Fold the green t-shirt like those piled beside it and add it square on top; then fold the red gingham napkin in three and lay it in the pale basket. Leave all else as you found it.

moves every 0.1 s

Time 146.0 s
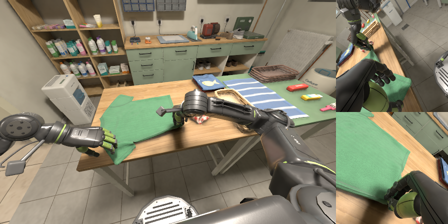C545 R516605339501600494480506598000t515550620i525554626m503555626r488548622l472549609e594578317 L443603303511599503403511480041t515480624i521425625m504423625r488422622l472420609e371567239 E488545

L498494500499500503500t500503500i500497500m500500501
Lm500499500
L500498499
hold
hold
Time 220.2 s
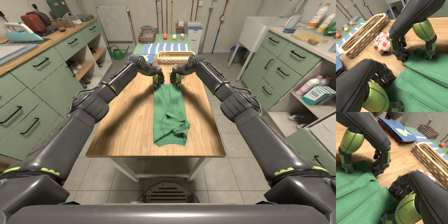C550 R514612407484599497453495588046t515516624i521577625m504578625r487578621l473580609e562570317 L491614405515599497453505412046t515483624i521423625m504422625r487422621l472420609e439571317 E500550

R500503498 L499503499
L500503499t500501500
R500503499t501500500
hold
R500503499
hold
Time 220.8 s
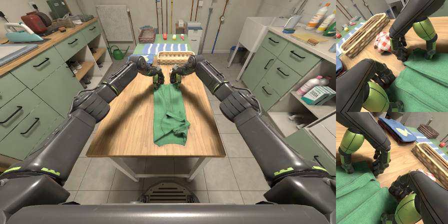C550 R514613407485599497453495588046t515516624i521577625m504578625r487578621l473580609e562570318 L491614405515599497453505412046t515483624i521423625m504422625r487422621l472420609e439571317 E500550

R500503498500500500500t500502500i500499500r500494500l500494500 Lt500499500m500501500r500506500l501505500
R500502498t501511499i500494499m500497499 L499501498t500488499i500506500m500503500
R500502497t502522496i500488498m500494499 L499501497t501477496i500511499m500506499
R501501497t503533491i499483496m500490498r500497500l500497500 L499501497t503467490i499518496m500510497r500502500l500503500
R501501497t502528490i499485496m500490498r500496500l500496500 Lt502473490i499516496m500511497r500505500l500505500
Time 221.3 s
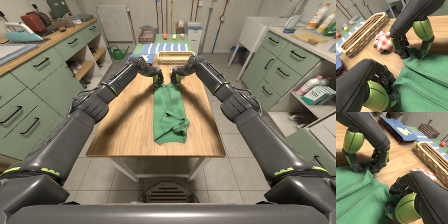C550 R515613406485599497453496588009t517542619i521562623m504569624r487571621l472573609e563571317 L491614404515599497453504412007t517457618i520438623m504431623r487428621l473426609e438572316 E500550

R501499497t501513496i500490498m500492499r500493500l500494500 L499499497t501490497i500508498m500508499r500507500l500507500
R501498497t500503500i500495500l500494500 L499498496t499501501i500503500l500506500
R501498496t499495503i500499501m500499501r500498500l500498500 Lt499507504i500500501m500499502r500501500l500502500
R501499496t498487505i500504502m500502502r500501500l500501500 L499498497t498515506i500496502m500497502r500498500l500499500
Rt498482505i500507502m500504502r500503500l500503500 L499499497t498518506i500493502m500496502r500497500l500497500
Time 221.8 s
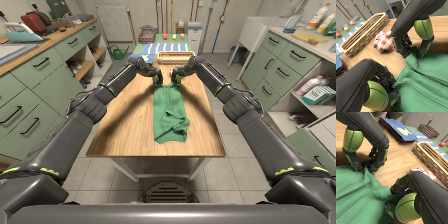C550 R515613405485599497453495588009t517540621i521562624m504565624r487566622l472568609e565572317 L490614403515599497453505412010t516461621i521437624m504434624r487433621l473432609e436572316 E500550

R501499497i500504501m500501501r500501500l500501500 L499499497t499512503i500496501m500499500r500499500l500499500
R501500496t498488502 L499499497t499508501m500501500r500501500
R502501496t499497501r500494500l500494500 L499500497t500501501m500501500r500506500l500505500
Rt500508499i500495499m500498499 L499500497t500491498i500504499m500502499
R501501497t501519494i500490497m500496498e502499500 L499500497t502481495i500509498m500504499
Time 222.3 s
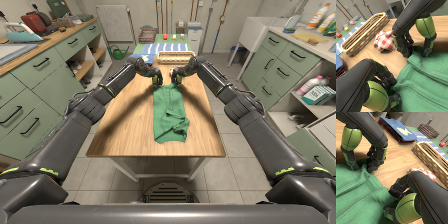C550 R516613404485599497453495588016t516533623i521563625m504565625r487563622l472564610e566573316 L490614402515599497453505412015t515466623i521436625m504434624r487437622l473435609e435573316 E500550

R501501497t502529489i500485495m500493497e503499500 L499500497t503472489i500514496m500507498
R501500497t503526488i500486495m500493498r500498500l500499500 L500499497t503474488i500514495m500507497l500501500
R501499497t502519491m501494498l500499500 L499499497i500513496m500507498r500502500l500503500
R501499497t502519490i499486495m501494498r500497500l500498500 L499499497i499514495r500503500
R501499496t502520490m500493498l500497500 L499498497t502482491i499515495m500505499l500503500
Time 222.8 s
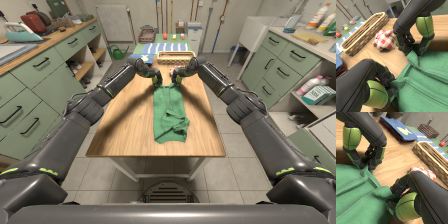C550 R516613403485599497453495588001t517545620i521560624m504562623r487560622l472563610e568573316 L489614401515599497453505412000t516452619i522438624m504441623r487439622l472437609e434573315 E500550

R501499496i499485495m500493498r500498500 L499498497t502482490i499516494r500503500l500503500
Rm500493498r500498500 Lt503481490i499517494m501505498
Rt502521489i499483494m501493498l501498500 L500499498i498518494r500502500
Rm500492498r500498500 Ll500501500
Rt502522489l500498500 Lm500506498r500501500l500501500
Ri499483493m500492497r501498500 Lt503480489i499519493r500501500l500501500
Rt502523488i499482493l500499500 Ll500501500
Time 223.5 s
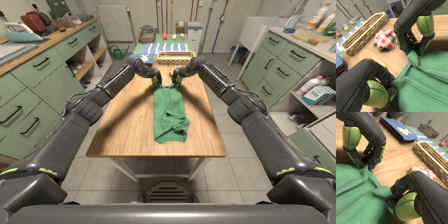C550 R516613403485599497453495588000t517544621i522560625m504559624r487557622l472558610e569573316 L489614401515599497453505412000t516452620i520438625m504442623r487443622l472441609e433574315 E500550

Rm501492497r500498500l500499500 Lr500501500l500501500
Lt503479489m500506498r500501500
Ll500501500
Rt502524488l500499500 Li500520493r500501500
Lm501507497r500501500
R500497498i498481493m500492497 L500496498t503479488i499521492l500501500
R500494497t502524487m500491497r500498499 L500493497r500502500
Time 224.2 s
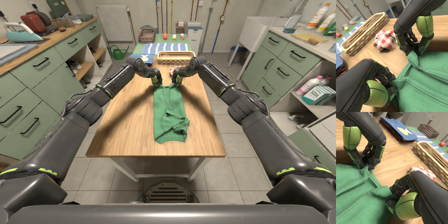C550 R516612402485599497453495588000t518545622i522560625m504559625r487555622l472556610e569573316 L489613401515599497453505412000t517451620i523438626m504444624r487445622l472443609e433574315 E500550

R501490496i498480492l500499500 L500490496t502478488
R501487495t502525486i498480492m501491496 L500487496
R500485495 L500485495
R499486495 L500486495m501507498l500501500e496492501
R500486496 L500487495i498522492
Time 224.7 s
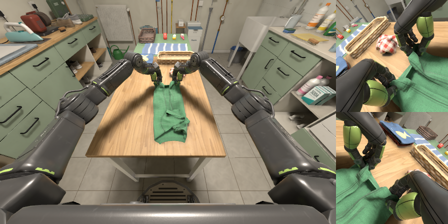C550 R516606401485599497453495588000t518544622i522560626m504558625r487554621l472555610e572571316 L489607399515599497453505412000t517451620i522438626m504444624r487446622l472444609e430571315 E500550

R500487496t502526486i498480492r500499500 L500488496
R500490496 L500489497t502477487i497522491r500501500
R500493497m500491496l500499500 L500493497m500507496l500501500
hold
hold
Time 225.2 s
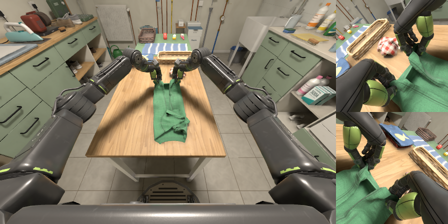C550 R516602400485599497453495588000t518544622i522560626m504558625r487554621l472555609e573570316 L489604398515599497453505412000t516451621i522438626m504444624r487447622l472445609e429569315 E500550

Rr501499500 Li498522491
Ri497479491
hold
Rr500499500
hold
R499499498
hold
